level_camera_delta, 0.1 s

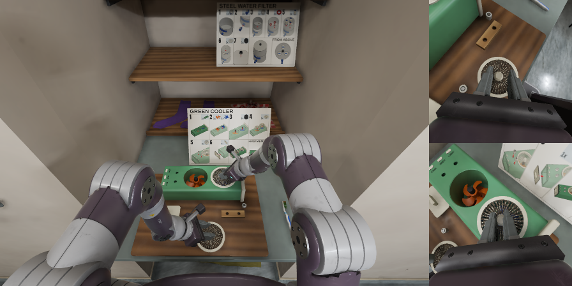R 41 699 527, -49 79 37, 60 0 80, 16. L -23 742 298, 58 77 25, 40 0 -92, 34. Base. Camera 816, 0 69 72, 100 0 0

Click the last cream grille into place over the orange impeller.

R500502499500500501484 L502515501 B500500500
